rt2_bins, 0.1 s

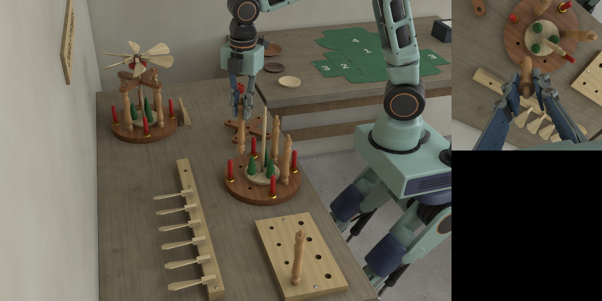R 482 -68 243, 0 1 -100, -72 70 0, 21. Base. Camera 823 1000 900, -22 -79 -58, -96 27 -1

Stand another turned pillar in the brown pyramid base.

0 126 120 113 128 128 128 254 128 128 128
